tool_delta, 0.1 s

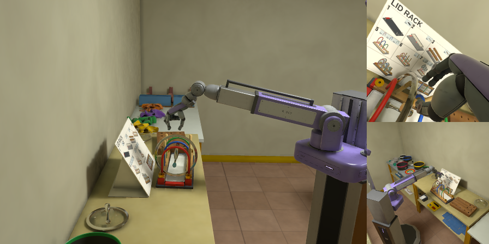R -33 538 1656, 0 100 1, -99 0 15, 36, tips 14 22 122, 24 73 123, 6 73 122, -8 31 78, -18 32 70. Base. Camera 1659, 1 29 96, 100 -2 0

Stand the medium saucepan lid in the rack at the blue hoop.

R498502500500501470501t500500500i500499500m500500500r500500500l500501500 B500500500
